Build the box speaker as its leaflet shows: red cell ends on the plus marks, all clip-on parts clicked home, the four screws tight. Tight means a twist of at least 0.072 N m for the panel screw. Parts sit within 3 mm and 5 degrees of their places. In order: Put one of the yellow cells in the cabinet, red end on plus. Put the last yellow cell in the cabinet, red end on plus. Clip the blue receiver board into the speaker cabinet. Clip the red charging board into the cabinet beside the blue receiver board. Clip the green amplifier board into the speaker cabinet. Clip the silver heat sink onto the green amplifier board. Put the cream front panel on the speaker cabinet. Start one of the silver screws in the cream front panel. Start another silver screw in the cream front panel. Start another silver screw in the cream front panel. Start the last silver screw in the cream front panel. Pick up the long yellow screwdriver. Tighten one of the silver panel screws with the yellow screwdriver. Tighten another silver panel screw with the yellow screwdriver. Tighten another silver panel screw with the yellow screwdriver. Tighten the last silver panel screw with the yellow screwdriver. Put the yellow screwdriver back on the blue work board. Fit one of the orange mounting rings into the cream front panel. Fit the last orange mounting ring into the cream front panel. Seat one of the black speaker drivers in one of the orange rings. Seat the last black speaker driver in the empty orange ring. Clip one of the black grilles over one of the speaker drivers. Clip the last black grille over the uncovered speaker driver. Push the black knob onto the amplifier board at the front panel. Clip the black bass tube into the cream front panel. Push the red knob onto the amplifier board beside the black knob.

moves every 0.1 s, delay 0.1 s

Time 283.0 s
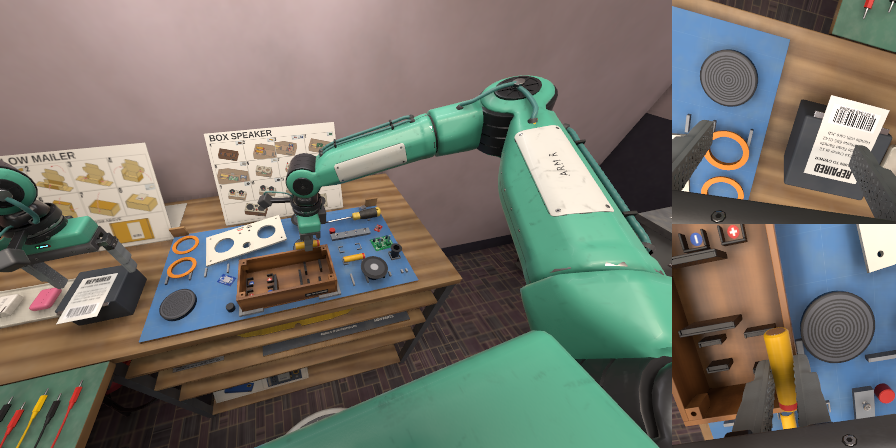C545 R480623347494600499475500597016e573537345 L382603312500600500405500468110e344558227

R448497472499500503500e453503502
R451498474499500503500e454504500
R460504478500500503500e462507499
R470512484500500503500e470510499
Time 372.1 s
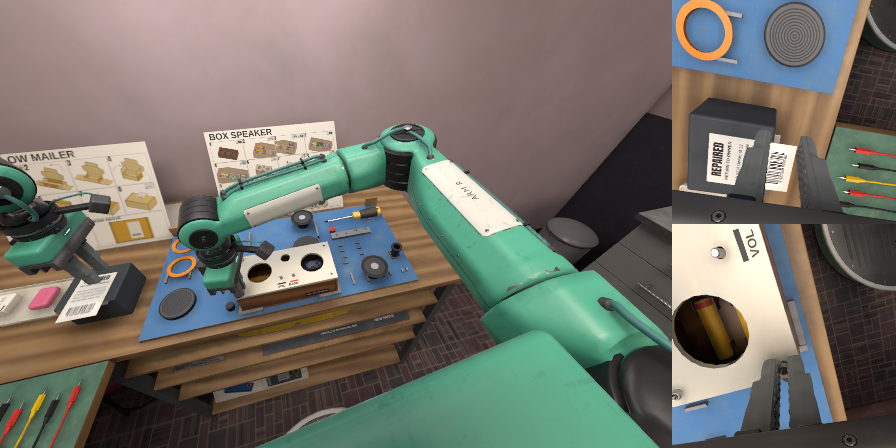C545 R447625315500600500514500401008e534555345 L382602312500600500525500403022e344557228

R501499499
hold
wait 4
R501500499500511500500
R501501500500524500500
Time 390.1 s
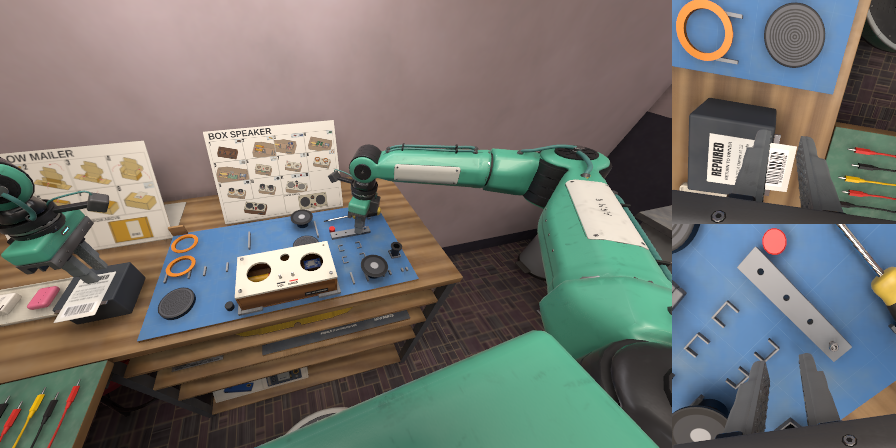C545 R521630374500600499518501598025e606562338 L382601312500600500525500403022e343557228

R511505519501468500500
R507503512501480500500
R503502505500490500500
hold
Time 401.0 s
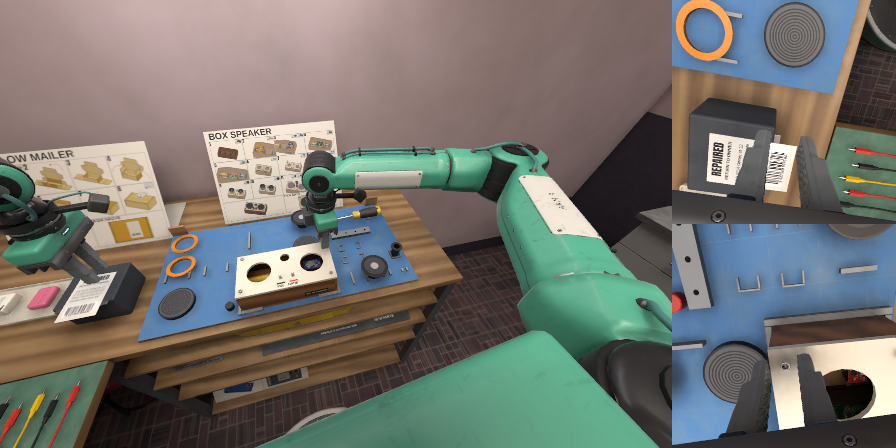C545 R493621352500600501539501408022e586561345 L382601312500600500525500403022e344557228

R515492522500459499500
R517501525500452499500
R517506526500449499500e506502498
R517506527500448498500e506501498
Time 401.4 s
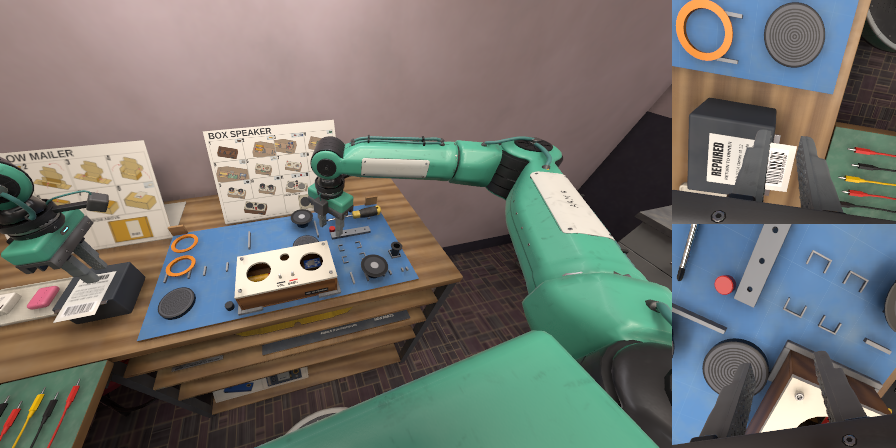C545 R499620363501600500588499452048e590560344 L382601312500600500525500403022e344557228

R517506527500448498500e503501499
R516507526500449498500e503501499
R516507526499449499500e503501499
R517507527499448499500e503501499
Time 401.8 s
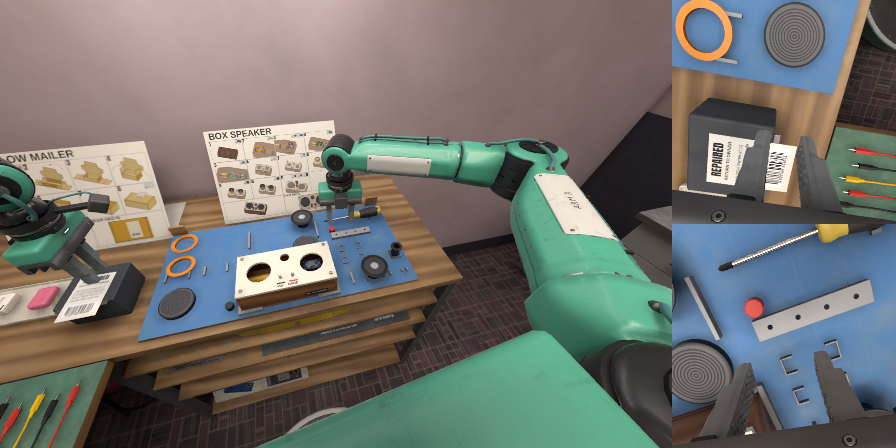C545 R506623375503600501596497526048e592561343 L382601312500600500525500403022e344557228

R517507527499448498500
R517507527499449498500
R517507527499449498500
R517508527498449498500e497500501
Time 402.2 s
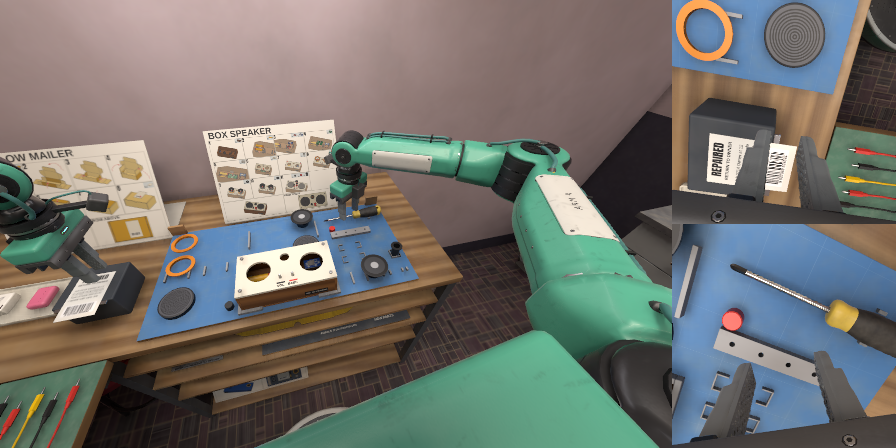C545 R512626385504600501559497580048e593561343 L382601312500600500525500403022e344557228

R516508526498449498500
R515506524498451498500
R512504519499462499500
R509503513499474499500
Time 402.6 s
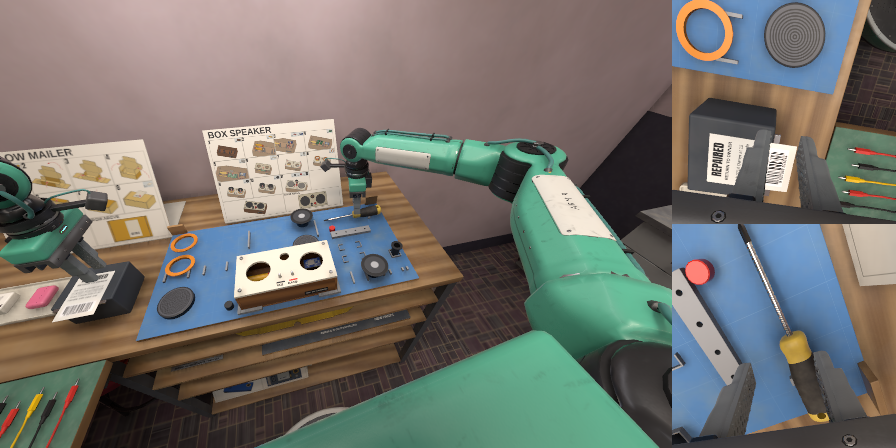C545 R519629397506600501486500599048e592562343 L382600312500600500525500403022e344556228

R505501506500487499500
hold
hold
hold
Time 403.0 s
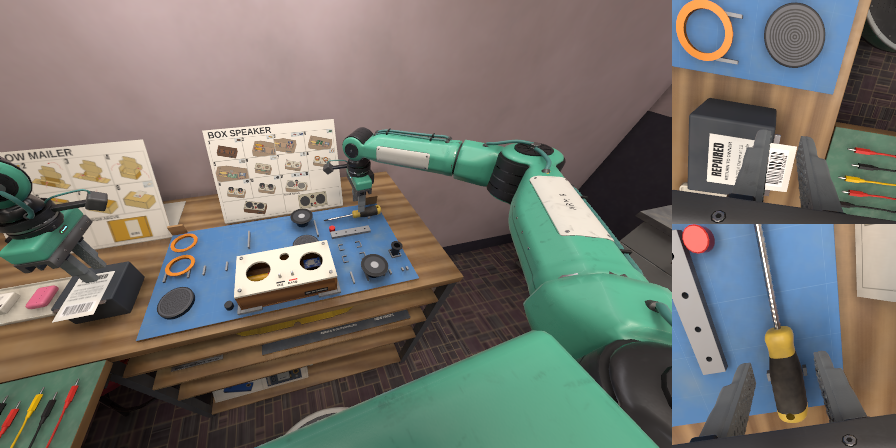C545 R520629399507600502475500597048e592562343 L382600312500600500525500403022e344557228

R501503499e498498501 Le499495502
R502507498
R502512498
R502517498500501500500
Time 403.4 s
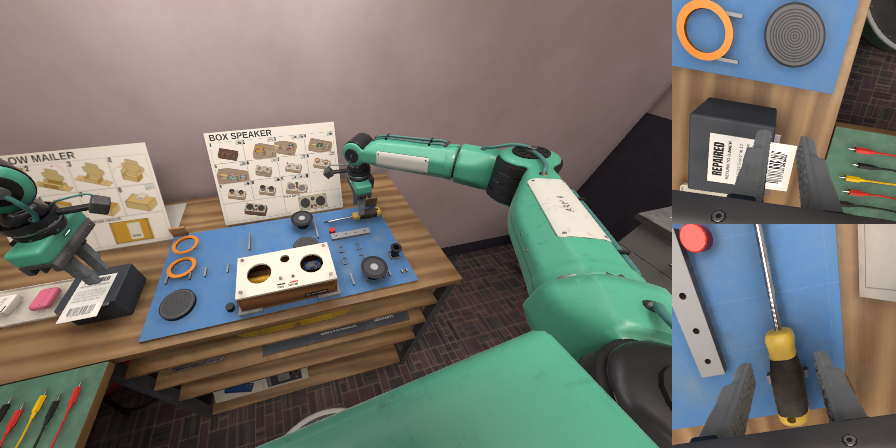C545 R521634399507600502475500597048e592564343 L382602312500600499525499403022e344557228

R501517499
R501517499
R500512499
R500508498
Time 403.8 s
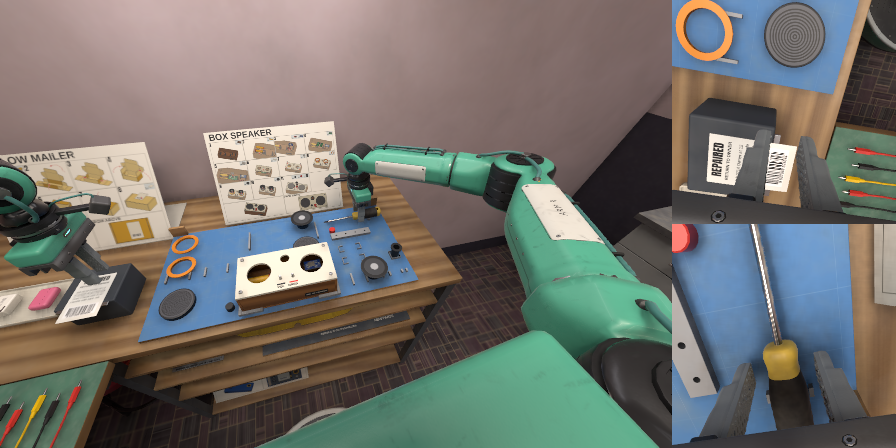C545 R521641398507600502476500597048e591567343 L382602312500600499525499403022e344557227

R500504499
hold
hold
R501498499500501501460
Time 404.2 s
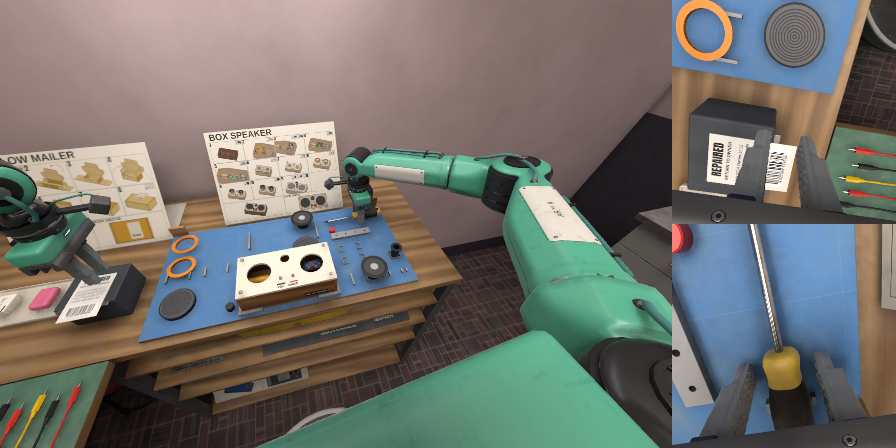C545 R521643398507600502476500597048e591569343 L382602312500600500525500403022e344557227

R501498499500501501460
R501499499500500500465
hold
hold
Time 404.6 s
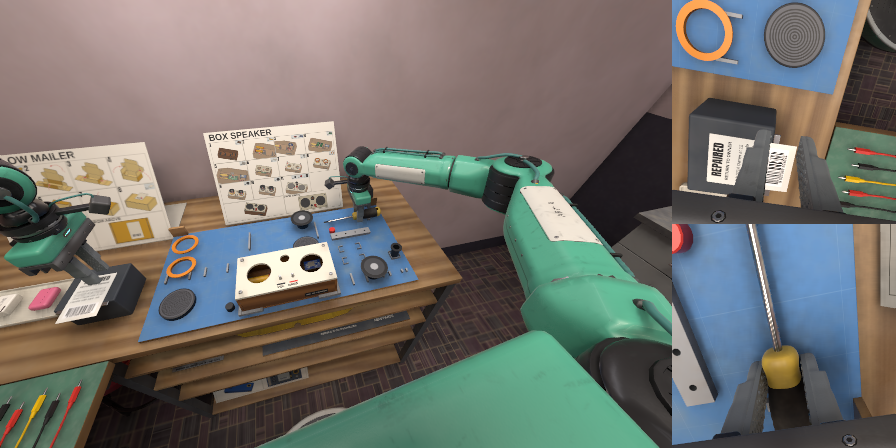C545 R521643398507600502477500597027e591569343 L382602312500600500525500403022e343557227

hold
R500494499
R500487499
R500477499
R501469498e502485500
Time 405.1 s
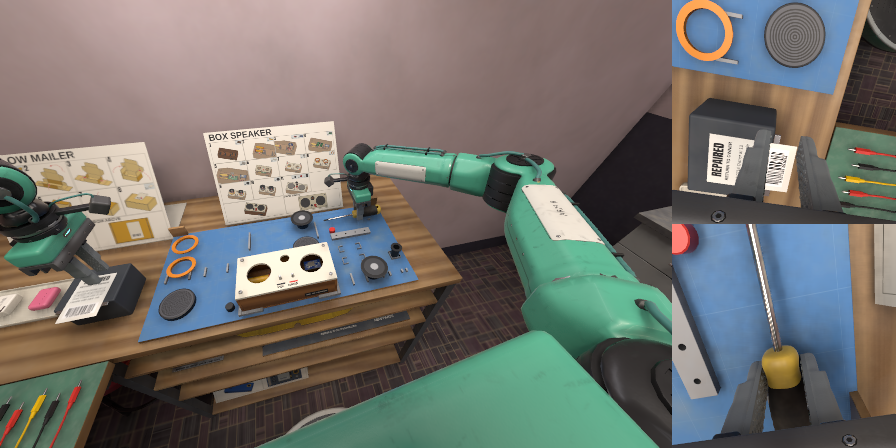C545 R521639398507600502476500597027e591568343 L382602312500600499525499403022e344557227

R501459498500502501500e501481501
R499453496500505501500e504480499
R494454488500517504500e507484497
R490459480498530508500e510488496 L502499499500500500533
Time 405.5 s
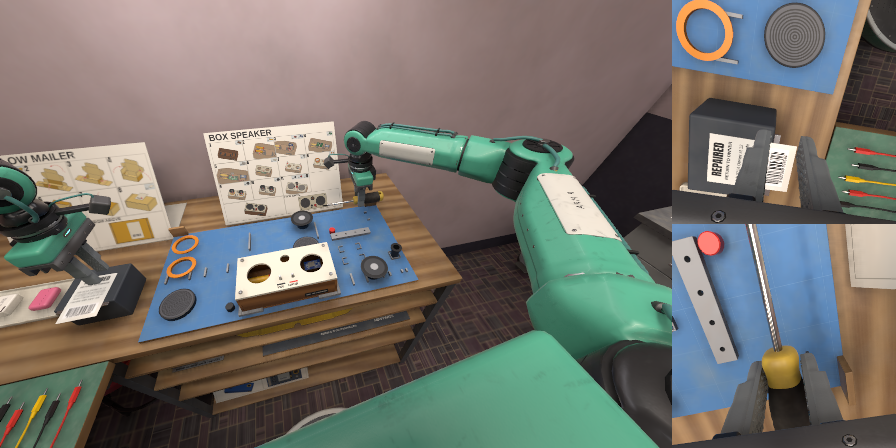C545 R519620396504600502488499599027e595558342 L382602312500600499525499403022e344557227

R487469475496538510500 L507497501500497499500
R485479473495543511500 L514494503501493497500
R484485472493545511500 L523492506501489495500
R485486472490544511500e513501494 L532489508501485492500
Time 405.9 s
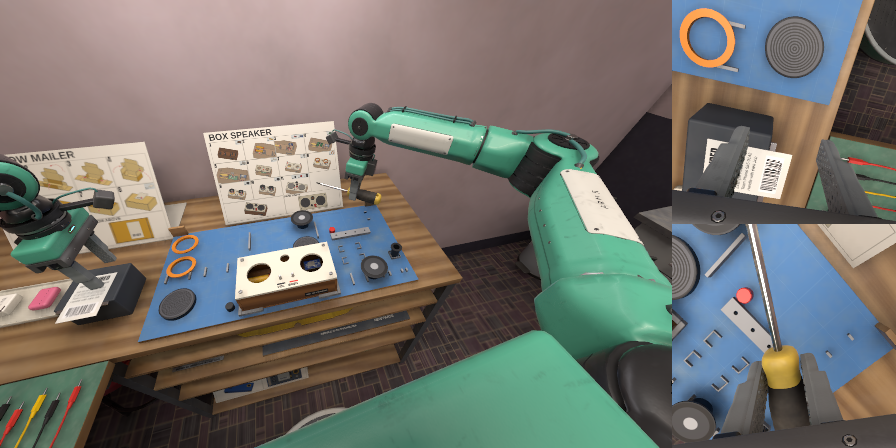C545 R514610387490599498540506591027e599557341 L386600313503600500531499405055e344557229

R484487471488544511500e513501494 L543485511501480490500
R484487471487544510500e512501494 L551482514500475488500
R485487471485543509500e511501494 L555481515498474486500
R485486472483543509500e511500494 L556481515497474485500e510498528
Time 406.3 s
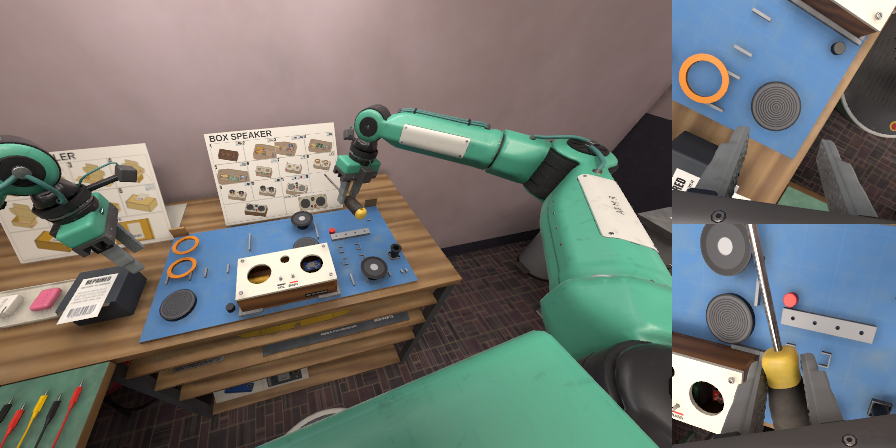C545 R506604373470595493587530538027e606557337 L408594319521598504562490423055e347556240

R484485472480542509500 L556479516496474485500
R484485472479541508500 L556479515495474485500
R485487471477541507500 L556481515494474484500
R484485472476540507500 L555480515493475484500
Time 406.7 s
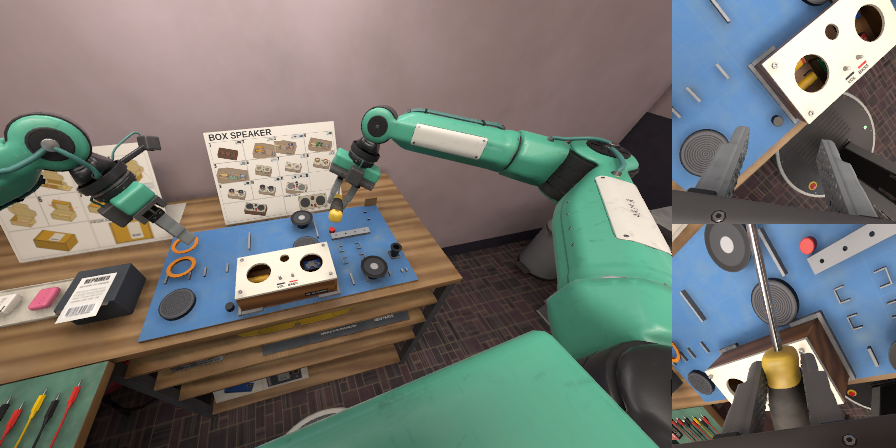C545 R500599363456589489589541479027e610557335 L429586325537592508581472448055e350554249

R484485471474538507500 L556479515491475483500
R485485471472537506500e509497495 L556479516490476483500e517494528
R485485472470536506500e507495495 L555479515489477483500e518496528
R485485474471533505500 L552480514489478484500e518497526
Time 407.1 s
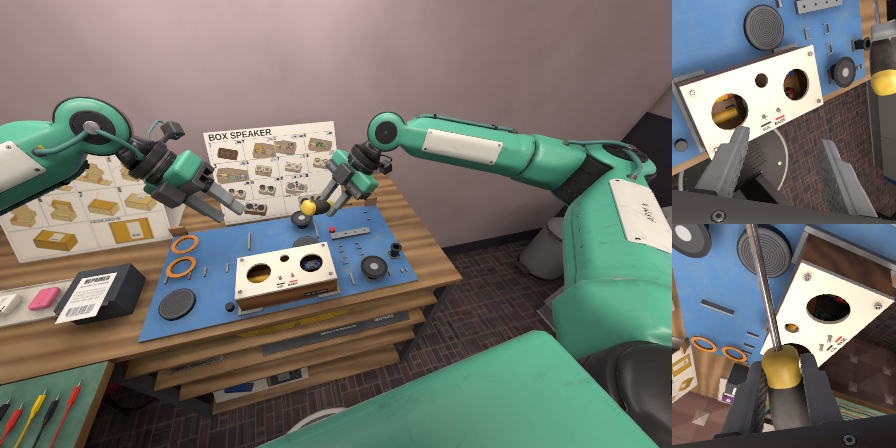C545 R492593349439578484551523417027e615557332 L455577333557581513582444489055e358552264

R489489479476525504500 L544483512490482486500e517499523
R492492485483517502500 L536485510491486488500e514498518
R496495492491509501500 L525489507494490491500
R498497496 L517493504496494494500
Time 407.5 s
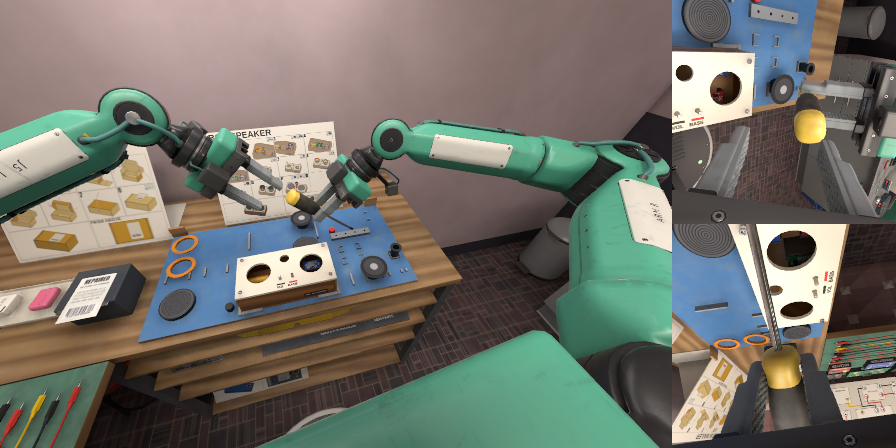C545 R489589343432571483525500403027e617556331 L471571338567572516571431515055e364551271

L508496502498497497500
hold
hold
L499499498
hold
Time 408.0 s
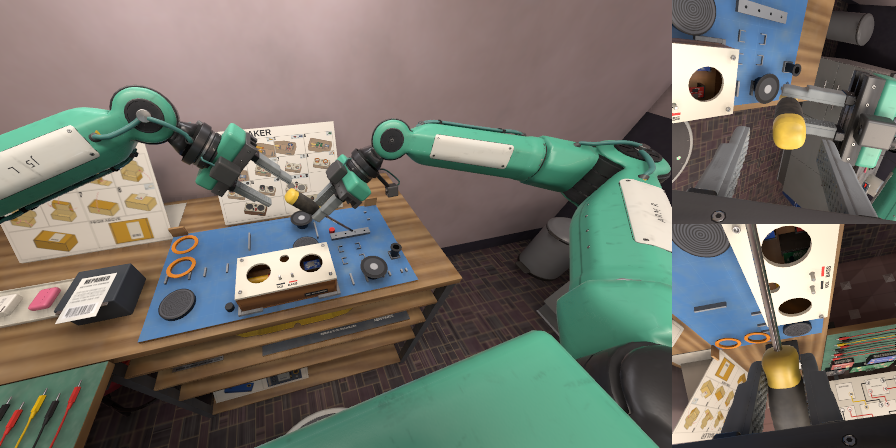C545 R489589343431571483525500403027e617556331 L474570339568571517569430518055e365551273

hold
hold
L498499498
hold
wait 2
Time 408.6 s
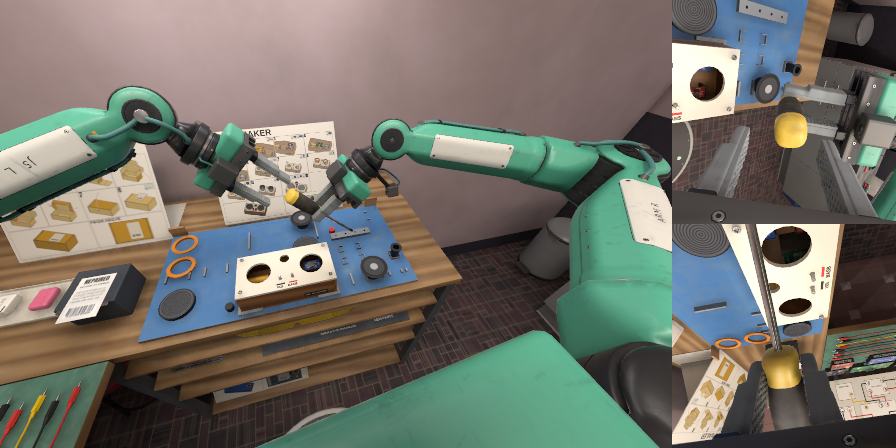C545 R489589343431571483525500403027e617556331 L473570339568571517569430518055e365551272

L504501500
L508504501501499500500
L513509503
L516512504501499499500
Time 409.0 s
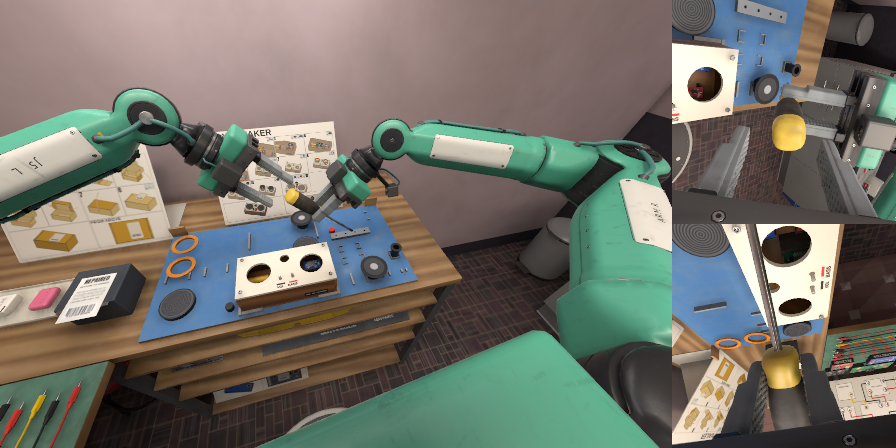C545 R489589343431571483525500403027e617556331 L475571339568571518569429518055e366551273

L518514504
L516514504
L516515503
L514515503
